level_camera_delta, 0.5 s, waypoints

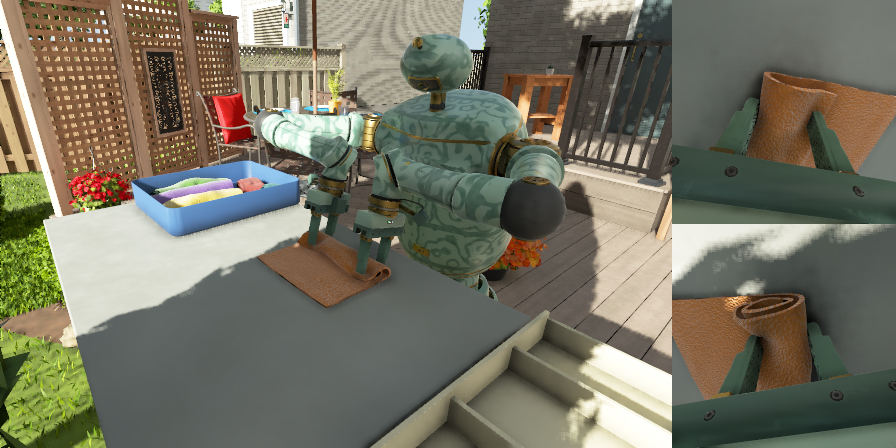R -36 411 873, -20 97 -16, 66 25 71, 46. L 79 410 735, -17 97 -16, -72 -23 -66, 51. Base. Camera 1232, 0 39 92, 100 -1 0

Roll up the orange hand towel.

R494500495497500505486 L493500494496500505483 B500500500
